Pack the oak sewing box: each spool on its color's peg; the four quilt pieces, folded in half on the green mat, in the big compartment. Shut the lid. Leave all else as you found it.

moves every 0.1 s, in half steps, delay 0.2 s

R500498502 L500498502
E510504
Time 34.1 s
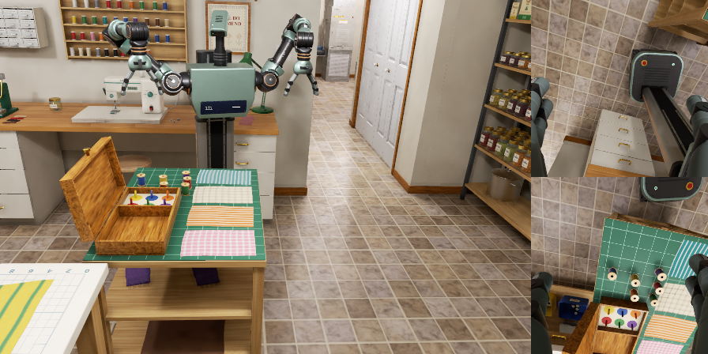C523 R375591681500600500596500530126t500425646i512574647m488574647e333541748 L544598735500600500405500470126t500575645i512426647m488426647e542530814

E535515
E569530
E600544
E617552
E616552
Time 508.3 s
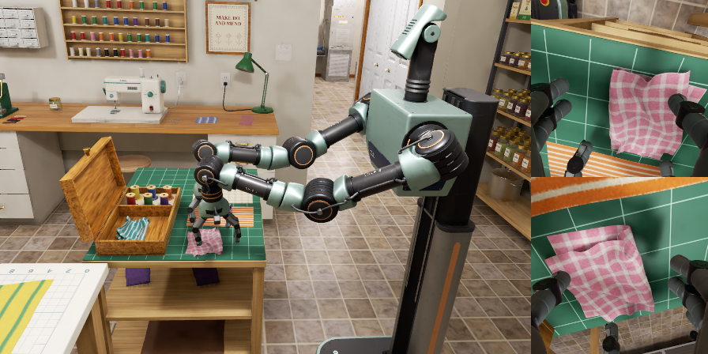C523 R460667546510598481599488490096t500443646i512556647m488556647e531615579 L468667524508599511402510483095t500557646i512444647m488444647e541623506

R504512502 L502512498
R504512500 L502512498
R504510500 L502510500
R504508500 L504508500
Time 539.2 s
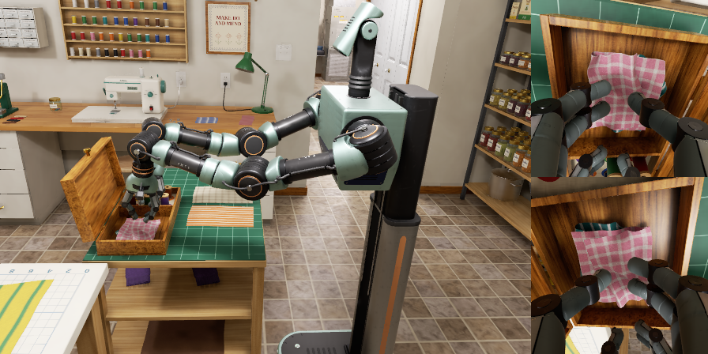C523 R407652555487598487599513498015t500483646i512516646m488515647e490610585 L409652531486599510402487487016t500517646i512484647m488484647e495610512

L505498476 B501488500
L506498474 B500487500
L508498472 B501486500
L508498470 B501485500
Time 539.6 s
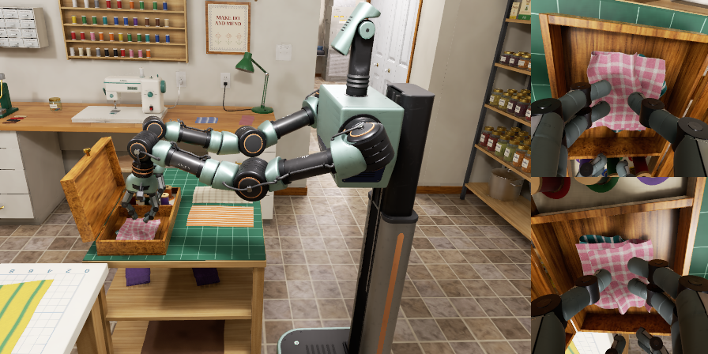C523 R406653560487598487599513498015t500483646i512516646m488515647e490610589 L409652531486599509402487487016t500517646i512484647m488484647e495612514

L508498468 B501484500
L506498468 B501483500
L506496470 B501484500
L508498468 B501484500
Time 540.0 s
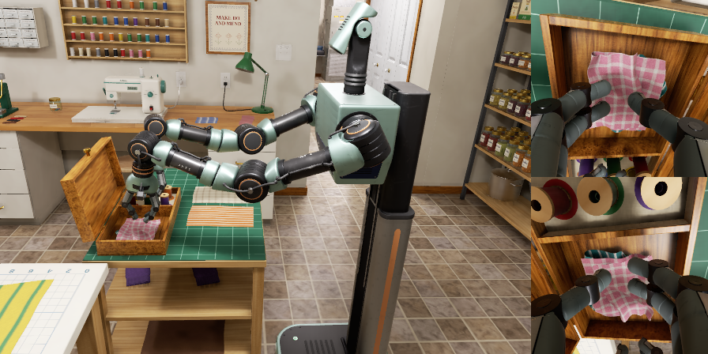C523 R406653566487598487599513498015t500483646i512516646m488515647e489610596 L409653531486599510402487487016t500517646i512484647m488484647e494615517

R504498500 L508498468 B501484500
L508498470 B501485500
L506496474 B501486500
L506498474 B500488500
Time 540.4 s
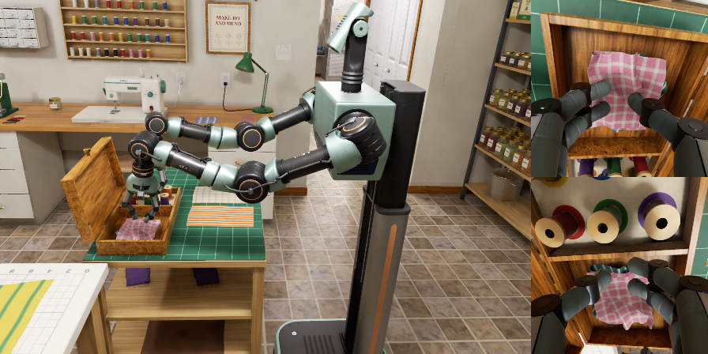C523 R405652573487598487599513498015t500483646i512516646m488515647e488610602 L409652531486599510402487487016t500517646i512484647m488484647e494617521

L505498478 B500489500
L505498482 B500491500
L505498482 B501492500
L505498488 B501494500
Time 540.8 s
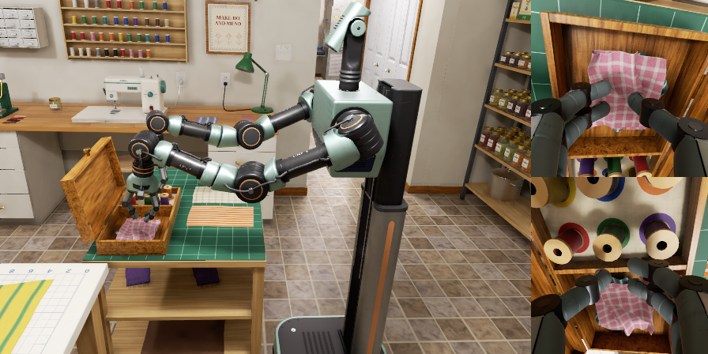C523 R404653578487598487599513498015t500483646i512516646m488515647e488610608 L409652531486599510402487487016t500517646i512484647m488484647e494619523

L502498494 B500496500
hold
L504498498
hold
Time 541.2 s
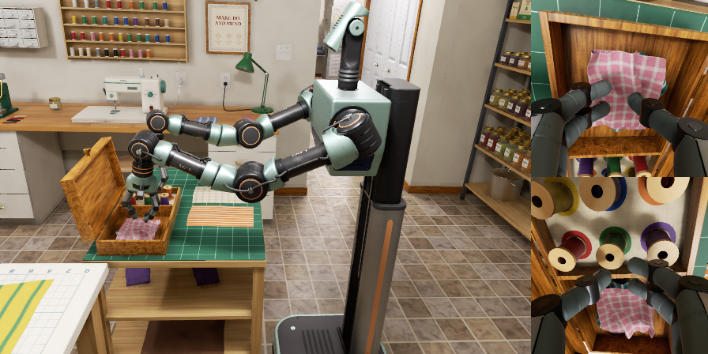C523 R404653581487598487599513498015t500483646i512516646m488515647e487610610 L409653531486599509402487487016t500517646i512484647m488484647e494619524

hold
hold
hold
hold
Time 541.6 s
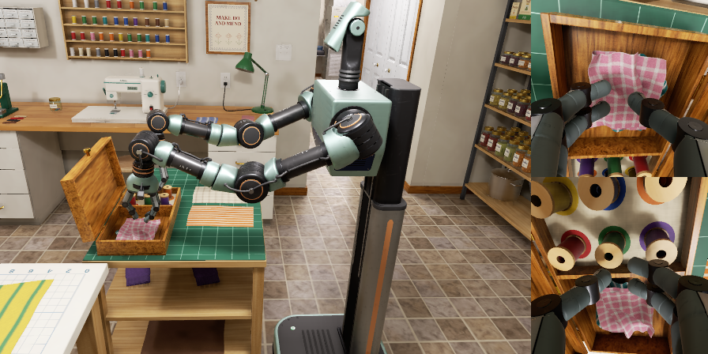C523 R404653580487598487599513498015t500483646i512516646m488515647e487610610 L409653531486599510402487487016t500517646i512484647m488484647e494619524

L504500500
L504504500498500498500
L504512498
L504518498496502496500
L504524498496502496500
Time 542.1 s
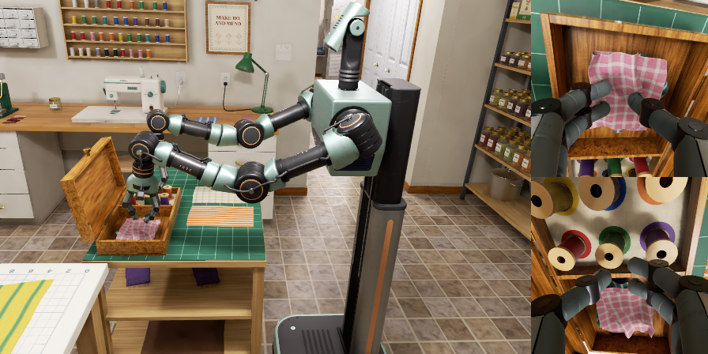C523 R404652580487598487599513498015t500483646i512516646m488515647e487610610 L409653531487599509402488487016t500517646i512484647m488484647e494619524

L504524498496502494500
L506526498494502494500
L504526498494502494500
L504526498494502496500
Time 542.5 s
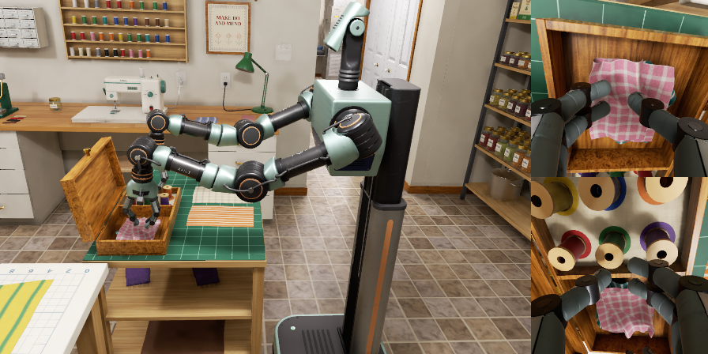C523 R404653580487598487599513498015t500483646i512516646m488515647e487610610 L410658530490599507401491488016t500517646i512484647m488484647e493618524

L504526496494502496500
L506528498496500496500
L504526498498500496500
L504524500
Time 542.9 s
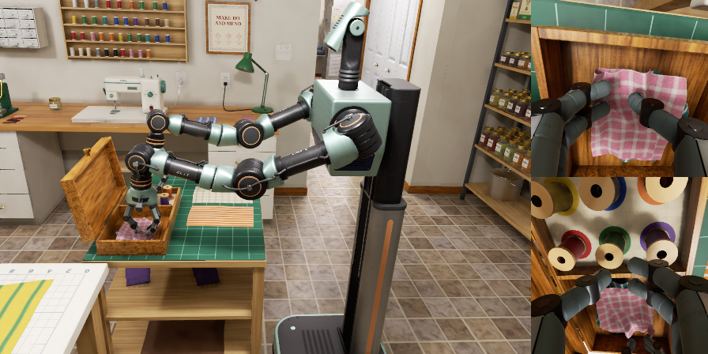C523 R404653580487598487599513498015t500483646i512516646m488515647e487610610 L410664530495600503401495490016t500517646i512484647m488484647e493617525

L504520500
L504514500
L504506500
L504500500
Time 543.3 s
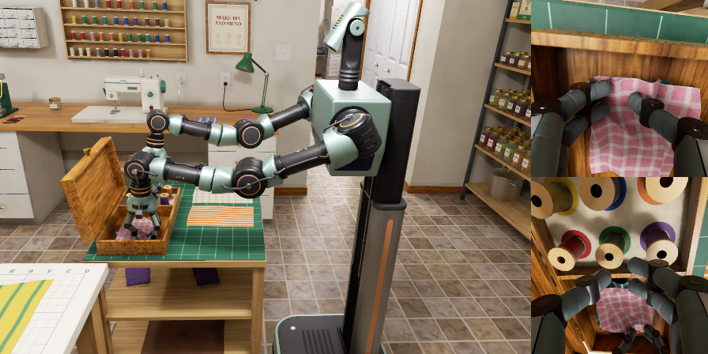C523 R404653580487598487599513498015t500483646i512516646m488515647e487610610 L410670529497600502401497490016t500517646i512484647m488484647e492616525

hold
L504498500
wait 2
L504498500
L504500500
hold
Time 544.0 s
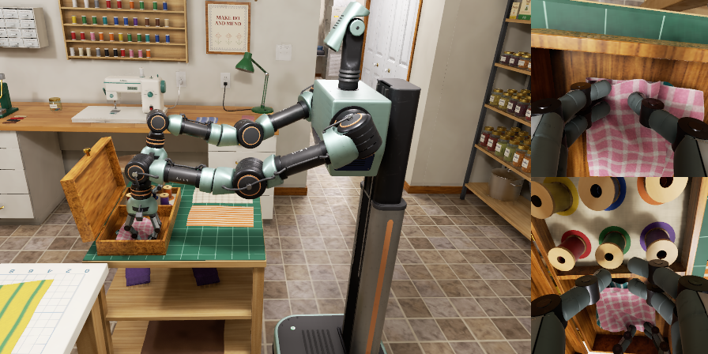C523 R404653580487598487599513498015t500483646i512516646m488515647e487610610 L410671529496600502401497490016t500517646i512484647m488484647e492616525

L504500500
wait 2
Li500500499
Lm500501499
hold
L504500500
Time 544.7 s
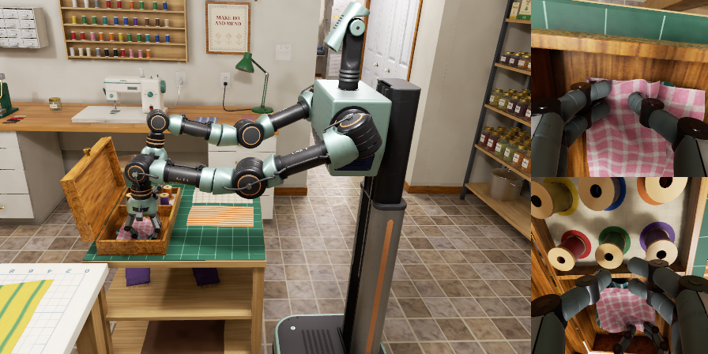C523 R404653580487598487599513498015t500483646i512516646m488515647e487610610 L410672529496600502401497490016t500517646i512484646m488484647e492616525

Lt500501500i500500501
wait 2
Lt500507499i500493500m500493500
L502500500t500517500i500482500m500485501
L498500500498500502500t500527499i500471499m500478501
L498498500t500526498i500471498m500480500
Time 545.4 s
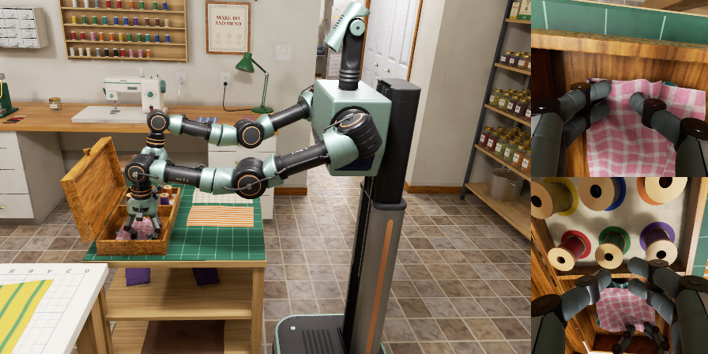C523 R404653581487598487599513498015t500483646i512516646m488515647e487610610 L410672529496600502401497490021t500520645i512483646m488482646e492616525

L498500500t500518499i500476499m500482500
L498500500t500501501i500487499m500487500
L498498500i500502501m500499500
L498498500500500502500t500490501i500512501m500509500
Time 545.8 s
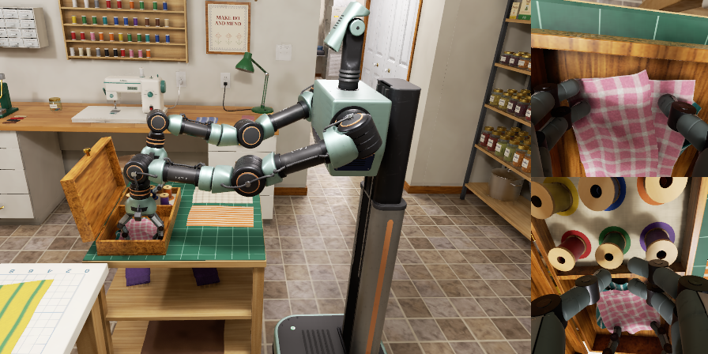C523 R404653581487598487599513498015t500483646i512516646m488515647e487610610 L409672529496600501401496490072t500547644i512453645m488462646e491614525

L498498500t500486499i500517501m500515499
L498498500t500487498i500514500m500514499
L498500500500500502500t500490499i500511500m500511499
L496498500500500504500i500508500m500507500
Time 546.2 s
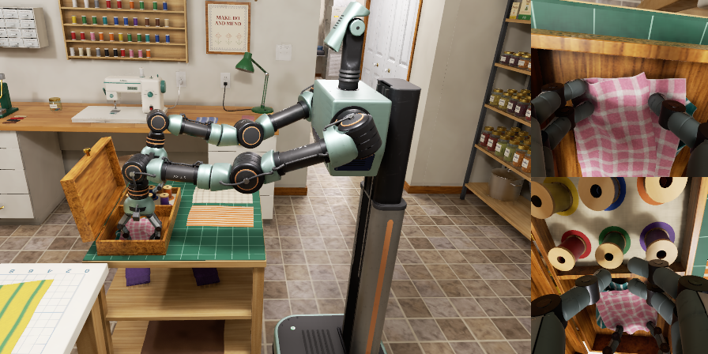C523 R404652581487598487599513498015t500483646i512516646m488515647e487610610 L408672529496600501401496490050t500534645i512463646m488470646e490612524

L498498500t500498500i500505500
L498498500t500500501
L498498500m500502501
L498498500500500502500t500501501i500501501m500501501
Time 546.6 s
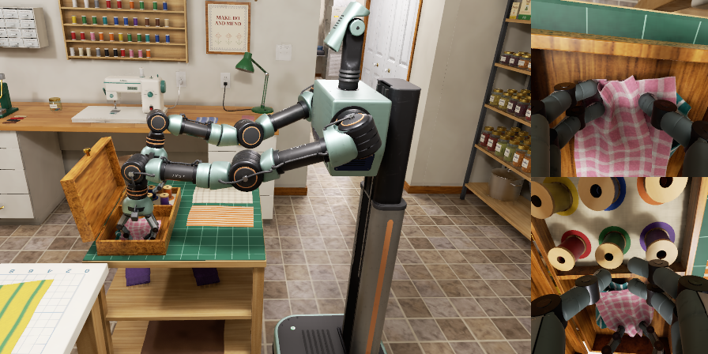C523 R404653580487598487599513498015t500483646i512516646m488515647e487610610 L406672529494600501401494490035t500527644i512472646m488479645e490610524

L498498500
hold
hold
L504500500
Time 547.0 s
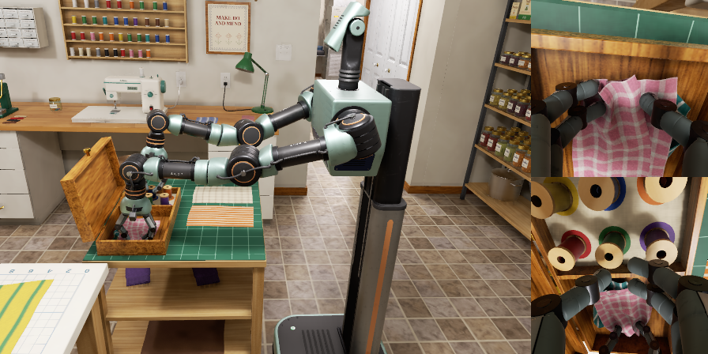C523 R404652581487598487599513498015t500483646i512516646m488515647e487610610 L405672529494600501401494490035t500528645i512472646m488479646e488606524

hold
hold
L506496500502500502500
L506490500
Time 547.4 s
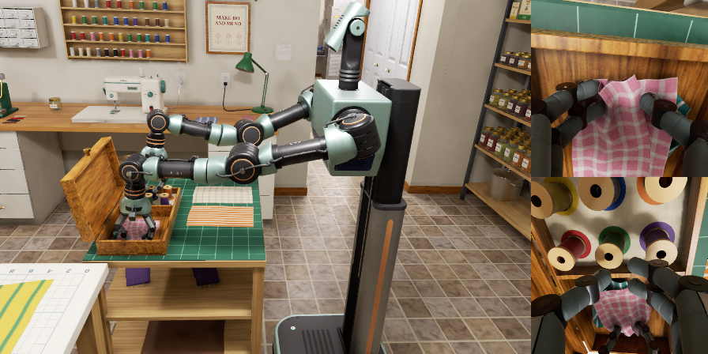C523 R404652580487598487599513498015t500483646i512516646m488515647e487610610 L404672529494600501401494490035t500528645i512472646m488480646e488605524

L506482500502500502500
L508472502502498504500
L512466503504498504500t500502500i500498500m500491500
L512462505504498504500t500511500i500490500m500483500
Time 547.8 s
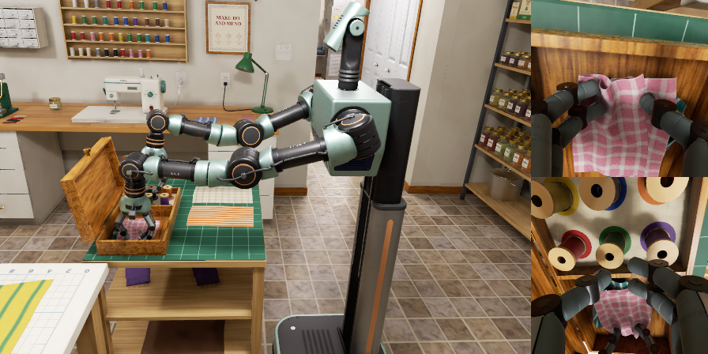C523 R404653580487598487599513498015t500483646i512516646m488515647e487610610 L404669529492600502401493490035t500528645i512473647m488480646e489608524

L510460507i500490500m500484500
L509464511504500500500i500492500
L507464510504500500500
L507462510504498502500
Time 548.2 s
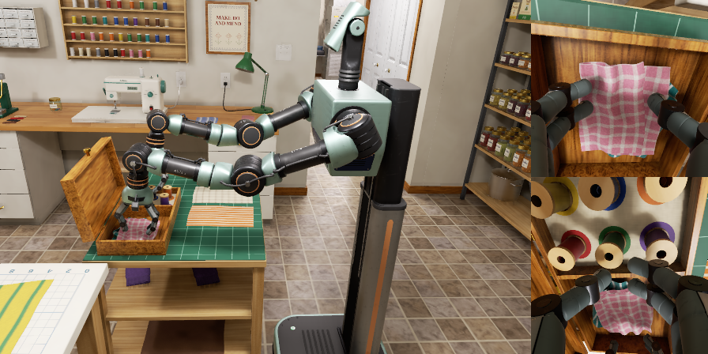C523 R404653580487598487599513498015t500483646i512516646m488515647e487610610 L406662530490599504401490488056t500537645i512465647m488465647e491614524

L509462513
L511466511504500500500
L509468509
L508472506502500500500
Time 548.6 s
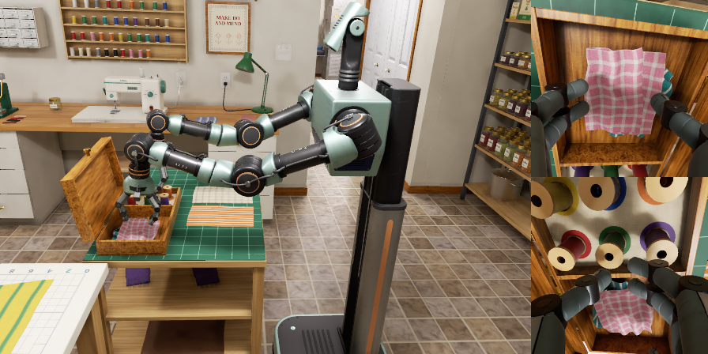C523 R404653580487598487599513498015t500483646i512516646m488515647e487610610 L407655533489599507401490488060t500539645i512463647m488463646e492614525

L506478508502500500500
L504486504
L504492502
hold
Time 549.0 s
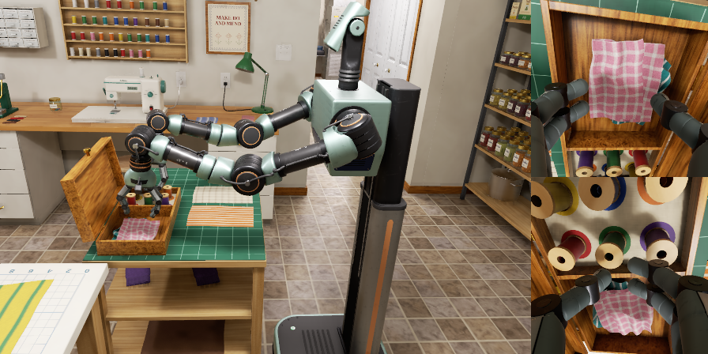C523 R404653580487598487599513498015t500483646i512516646m488515647e487610610 L408650534489599509401490487060t500539645i512463647m488462646e491614526

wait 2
B497500500
B487499499
B472498497
L510492503500498502500 B458497496
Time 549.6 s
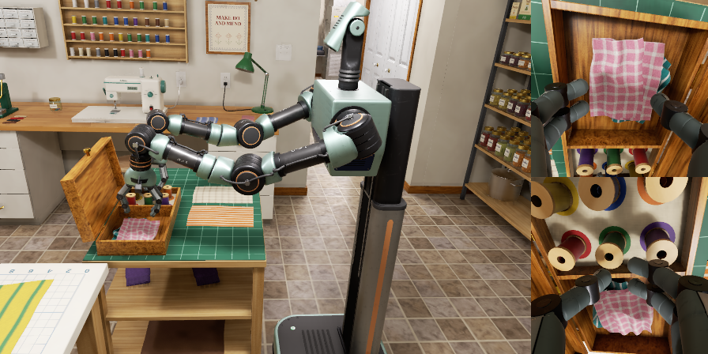C523 R404653580487598487599513498015t500483646i512516646m488515647e488610610 L408649534489599509401490487060t500539645i512463647m488462646e492614526

B447497496
L514490503500500502500 B441497495
L504500500 B437497494
B440496495
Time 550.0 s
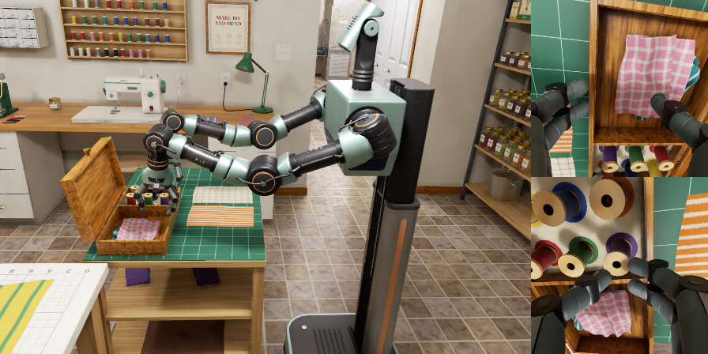C523 R420652584487598487599513497015t500483646i512516646m488515647e504611613 L423649538489599509401490487060t500539645i512463647m488462646e507615529

B445496495
B454497496
B467498497
B480499498
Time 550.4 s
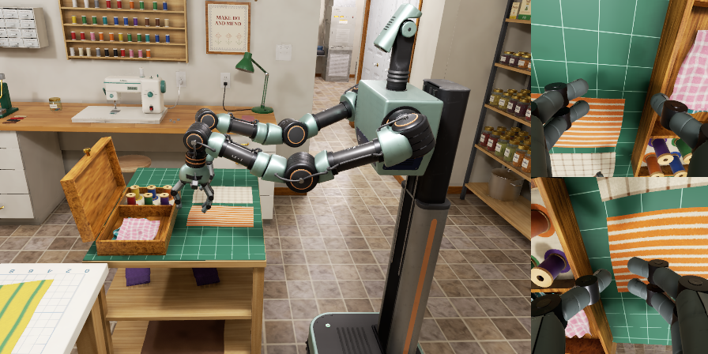C523 R446652590487598487599513496015t500483646i512516646m488515647e530610617 L449649543489599509401490489060t500539645i512463647m488462646e532614533

hold
hold
hold
hold
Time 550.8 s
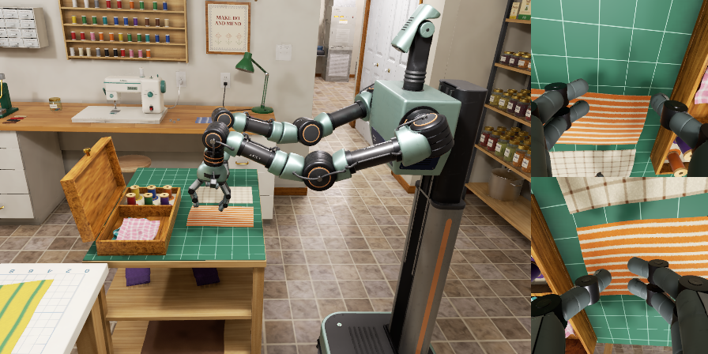C523 R456652592486598487599513495015t500483646i512516646m488515647e539609619 L459649546489599509401489490060t500539645i512463647m488462646e541613534

hold
hold
hold
hold
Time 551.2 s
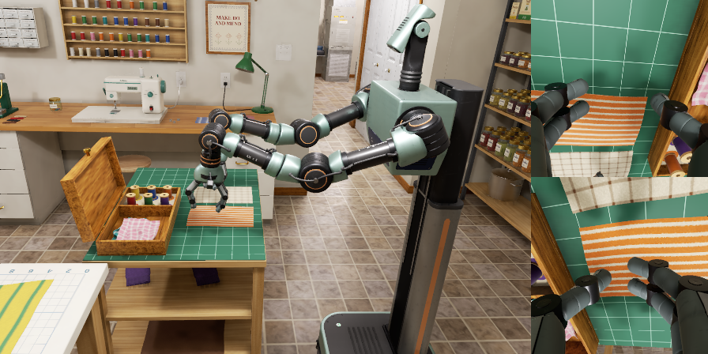C523 R455653592487598487599513495015t500483646i512516646m488515647e539610619 L457649545489599509401490490060t500539645i512463647m488462646e540614534

hold
hold
R506496502500500500500t500497500i500502500m500503500 L506498504t500498500i500503500m500502500
R508496502t500489500i500511500m500511500 L508498508t500495500i500505500m500505500
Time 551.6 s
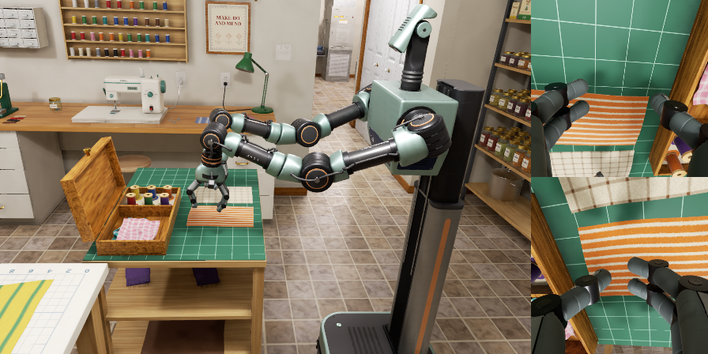C523 R455653592487598487599513495015t500483646i512516646m488515647e539610619 L457649545489599509401490490060t500539645i512463647m488462646e541614534

R512498502502500498500t500484500i500516500m500516500 L510498516500500498500i500505500
R514498502502500496500 L511500524500500496500t500499500i500501500m500501500
R514496502502500494500 L513502528498500496500t500495500i500504500m500504500
R516496504502500494500 L513502532498498496500t500498500i500501500m500502500
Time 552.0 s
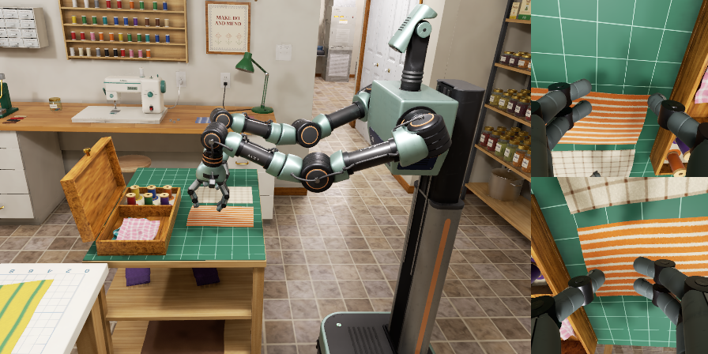C523 R456652592487598488599512495033t500474646i512524647m488524647e540611619 L458649547489599509401490490052t500535645i512466647m488466647e541614535

R518496505502502494500 L515500534498498494500t500495499i500504499m500504499
R518496505502502494500 L515500534t500501500i500500499m500501500
R518496503502500494500 L515500532500500496500t500501500i500499500m500499500
R518496503502500492500 L515502534500500494500
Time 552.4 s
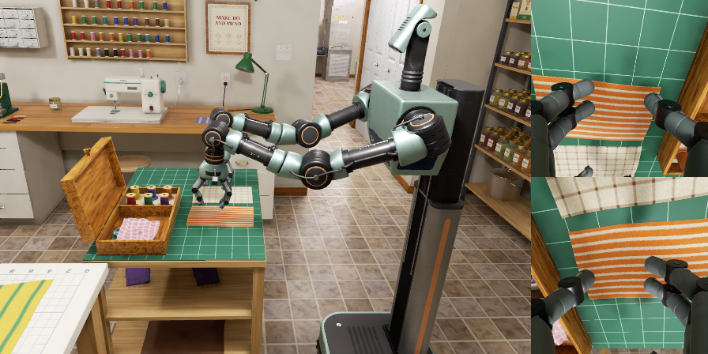C523 R459652592492599489600508495048t500467646i512532647m488532647e540611618 L460650554493599508401494489047t500532645i512468646m488469646e541613539

R518496505502500492500 L515500534498500494500m500499500
R516496504502500494500 L515500532498498496500
R516496504502500496500 L515502530500500496500
R514496502502500496500 L513502524500500496500
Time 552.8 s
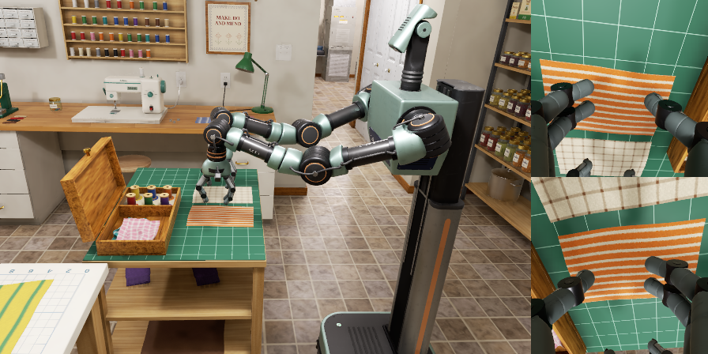C523 R462652593497600491600503495048t500467646i512532647m488532647e540610618 L463651560497600507401498489048t500533645i512468646m488468646e542612543

R510498502502500496500 L509498518
R508498502 L506498510
hold
L504498500
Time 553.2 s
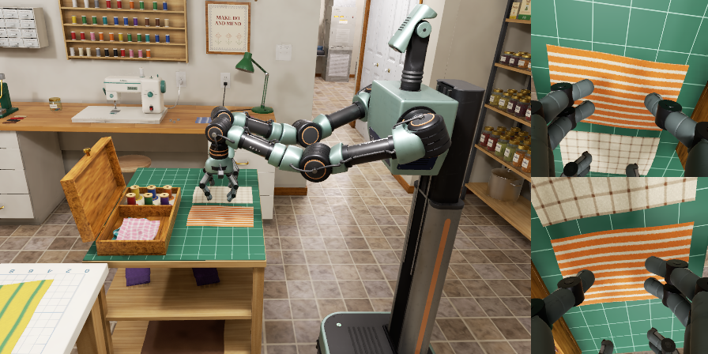C523 R464651594500600492600500495048t500467646i512532647m488532647e540611618 L465651566499600507401500489048t500533645i512468646m488468646e542611546

L504498500
hold
R504498500
R504502500 L504502500
R504506500502500500500 L504506500498500500500
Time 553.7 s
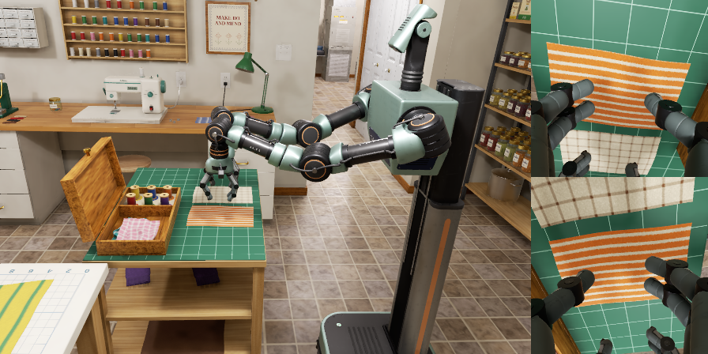C523 R464652594500600493600500494048t500467646i512532647m488532647e540611618 L465652567499600507401500489048t500533645i512468646m488468646e542611547

R504512500 L504514500
R504520500502500500500 L504518502498500500500
R504528500504500500500 L504526502498500500500
R504530500 L504530504496500500500
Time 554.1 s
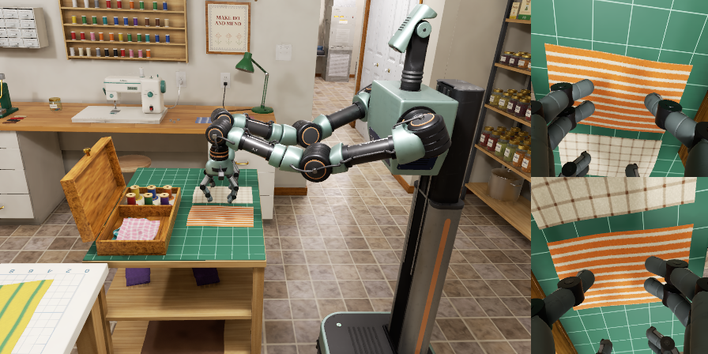C523 R465654594500600494600499494048t500467646i512532647m488532647e540611618 L465654567500600506401500489048t500533645i512468646m488468646e542611547

R504530500504500500500 L504532502496498500500
R502530500 L504530502496498500500
R504530500504500502500 L504530502496500500500
R504532500 L504532502
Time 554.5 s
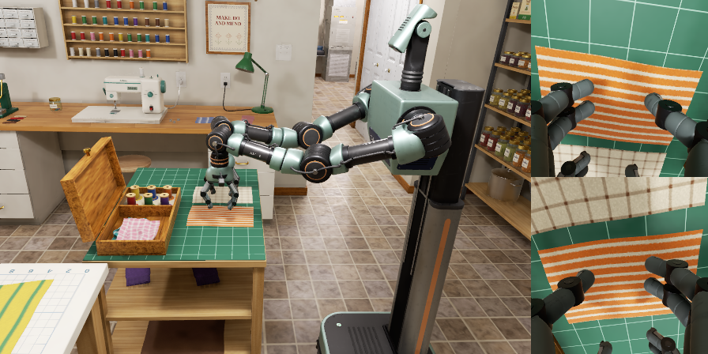C523 R465661594501600497600499494048t500467646i512532647m488532647e541613617 L465661567500600504401500488048t500533645i512468646m488468646e543612547

R504532498502500500500 L504530502
R504530500 L504530500
R504526502 L504528498
R504524502 L504524498
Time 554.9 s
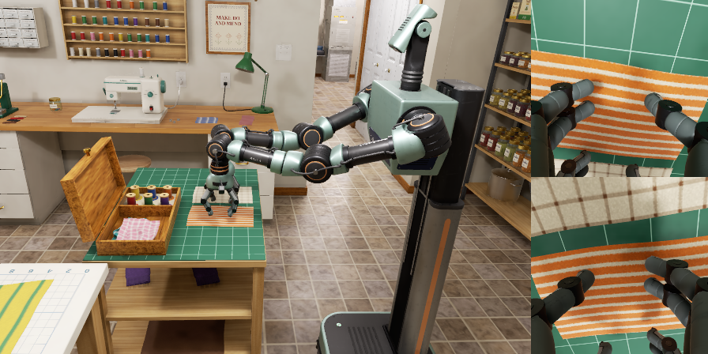C523 R465668594500600498600500494048t500467646i512532647m488532647e541613617 L465668568500600502401500488048t500533645i512468646m488468646e543613548

R504516500 L506516500
R504508500 L504508500
hold
hold
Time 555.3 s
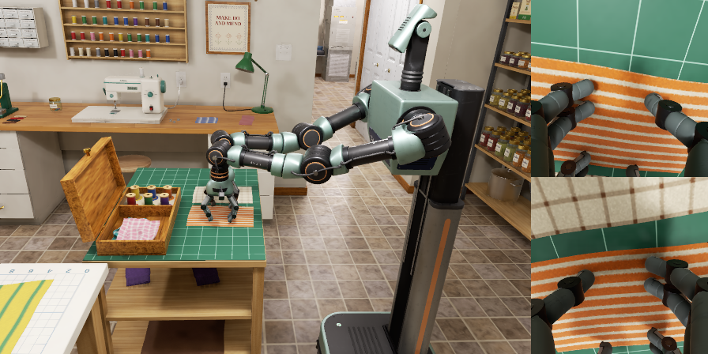C523 R464673594500600498600500494048t500467646i512532647m488532647e541614618 L465673568500600502401500488048t500533645i512468646m488468646e543613547

hold
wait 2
R504500500 L504502500
R504504500 L504506500
R504506502 L504506498
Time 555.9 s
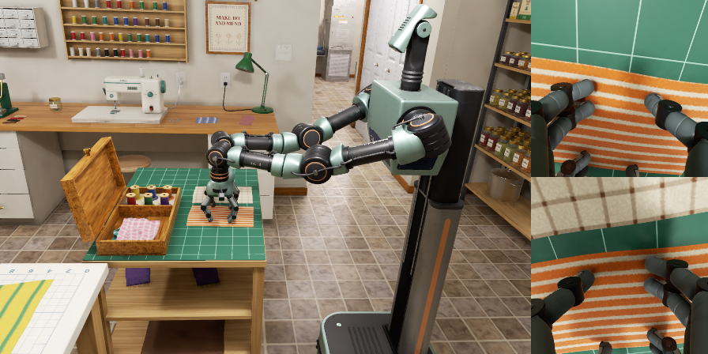C523 R465673594500600498600500494048t500467646i512532647m488532647e541614618 L465673568500600502401500488048t500533645i512468646m488468646e543613547

R504506502 L504506498
R504508500 L506508498i500501500
hold
R504508500 Li500500501
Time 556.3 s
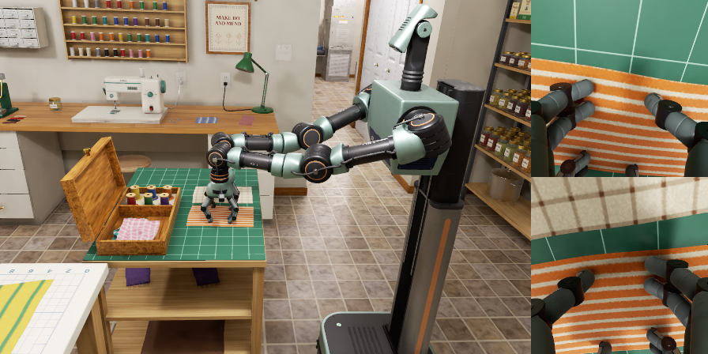C523 R465674594500600498600500494048t500467646i512532646m488532646e541613618 L465674568500600502401500488048t500533645i512468646m488468646e543612547

hold
Ri500500501 Lt500500501m500498501
L502508498
Rm500501500 Li500499502
Lm500498501
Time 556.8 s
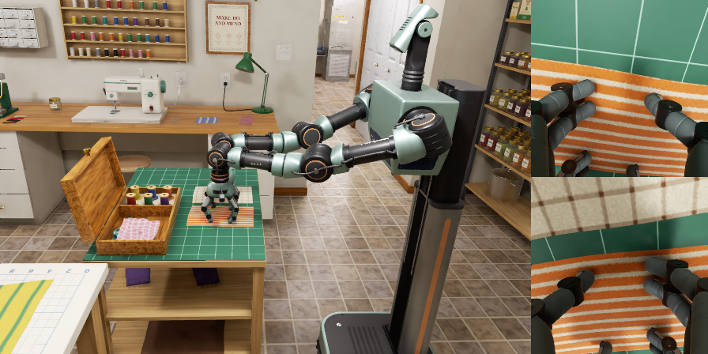C523 R465674594500600498600500494048t500467646i512532646m488531646e541613618 L465674568500600502401500488047t500533645i512468646m488469646e543612547

Rm500502501
hold
Rt500504500i500497501m500497501 Lt500495500i500504500m500504500
Rt500505500i500496501m500495500 Lt500494500i500505500m500505500
R502510502t500505500i500496500m500495500 Lm500506500
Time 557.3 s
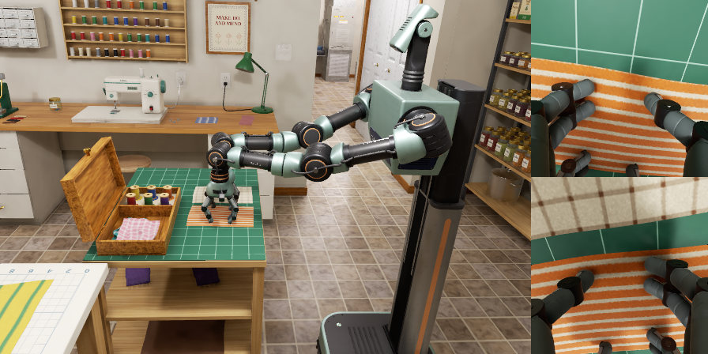C523 R465674594500600498600500494048t500467646i512532646m488531646e541613618 L465674568500600502401501488047t500533646i512468647m488468647e542611547

Rt500505500i500495500m500495500 Lt500494500i500505500m500506500
Rt500505500m500495500 Lt500494500i500505500m500506500
Rt500505500m500494500 Lt500494500i500505500m500506500
Rt500506500i500495500m500499500 Lt500493499i500501499m500506499
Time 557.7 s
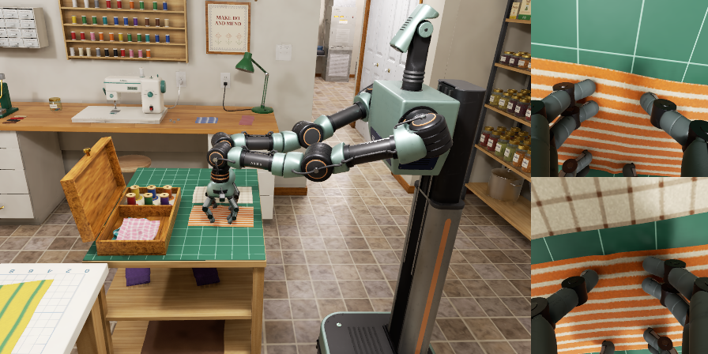C523 R465674594500600498600499494042t500471646i512530646m488530647e541612618 L466674568500600502401500488040t500528646i512469647m488472647e542611547

Rt500506500 Lt500493499m500506499
Rt500506500i500499500 Lt500493499i500501500m500506500
Rt500506500i500499500 Li500500501
Rt500507499 Lt500494499m500505500
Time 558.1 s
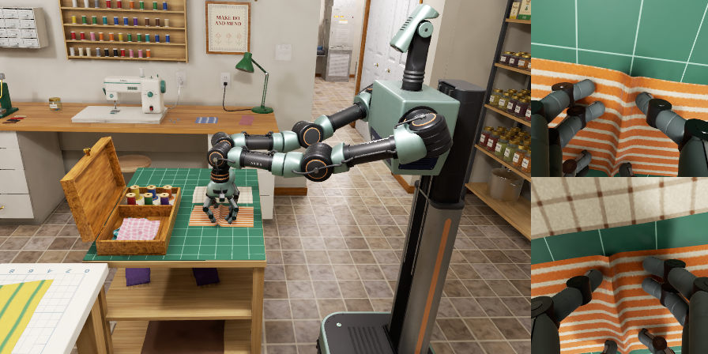C523 R465674594500600498600500494038t500475646i512531647m488530647e541612618 L465674568500600502401500488033t500524646i512468646m488479646e542611547

Rt500507499i500499499 Lt500494500m500505500
Rt500507499i500499500 Lt500495500i500499500m500505500
Rt500506500 Lt500495500m500506500
R504510500t500506500 Lt500495500m500501500
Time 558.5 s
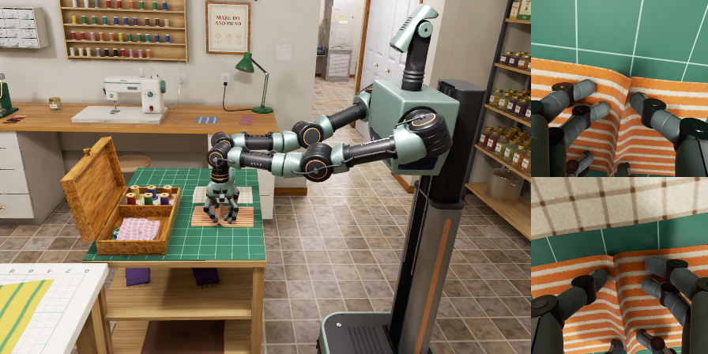C523 R465674594500600498600500494033t500481646i512532647m488529647e541612618 L466674568500600502401500488025t500518645i512469647m488483647e542611547

Rt500506500 Lt500495500
Rt500507499 Lt500495500
Rt500508499i500499500 Lt500494500
Rt500508499i500499500
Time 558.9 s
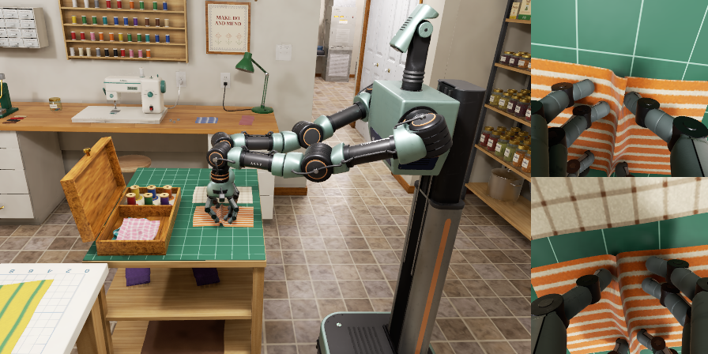C523 R464674594499600498600501494030t500484647i512533647m488529647e541612618 L465674568500600502401500488020t500513646i512468646m488483647e542612547

Rt500507499 Lt500493499m500502499
Rt500507499 Lt500493499
Rt500507499i500499500 Lt500493499
Rt500506500 Lt500493499
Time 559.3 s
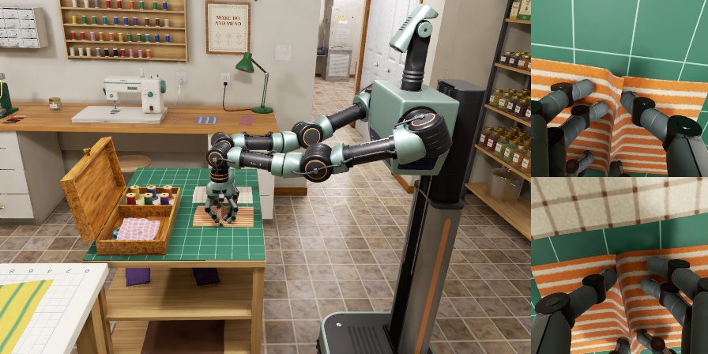C523 R464674594499600498600501494025t500489646i512534647m488529647e541612618 L465674568499600502401500488018t500509646i512468646m488482647e542612547

Rt500504500m500499500 Lt500493497i500504500m500504499
Rt500506497i500495499m500495499 Lt500489494i500509499m500508498
Rt500510495i500490499m500490498 Lt500486492i500512498m500511497
Rt500513493i500488498m500488497 Lt500490495
